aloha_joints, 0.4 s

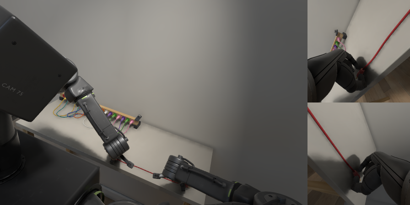R joints 93 63 -119 124 30 -73 71, 477 -301 6, 1 -39 -92, 100 2 0, 7, tips 15 25 91, 15 52 92, 6 36 62, -8 34 55, -18 32 50. L joints 106 -1 -129 106 64 -77 111, 464 11 5, -1 33 -94, -100 -5 0, 7, tips 15 -25 91, 15 -52 92, 5 -37 62, -8 -34 55, -18 -33 50. Torso joints 639. Base. Camera -72 -262 647, 84 23 -50, 35 -92 16
[1.857, -0.012, -2.256, 1.857, 1.112, -1.347, 1.937, 0.09, 0.015, -0.025, 0.091, 0.015, -0.052, 0.092, 0.005, -0.037, 0.062, -0.008, -0.034, 0.055, -0.018, -0.033, 0.050, 1.626, 1.102, -2.084, 2.171, 0.526, -1.279, 1.235, 0.08, 0.015, 0.025, 0.091, 0.015, 0.052, 0.092, 0.006, 0.036, 0.062, -0.008, 0.034, 0.055, -0.018, 0.032, 0.050, 0.639, 0.000, 0.000, 0.000]

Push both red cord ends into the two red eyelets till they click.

[1.835, -0.019, -2.267, 1.842, 1.093, -1.341, 1.947, 0.02, 0.015, -0.026, 0.091, 0.015, -0.047, 0.092, 0.005, -0.037, 0.061, -0.008, -0.034, 0.055, -0.017, -0.032, 0.050, 1.604, 1.088, -2.089, 2.154, 0.510, -1.273, 1.244, 0.01, 0.015, 0.027, 0.091, 0.015, 0.046, 0.092, 0.006, 0.036, 0.062, -0.008, 0.033, 0.055, -0.017, 0.032, 0.050, 0.638, 0.000, 0.000, 0.000]
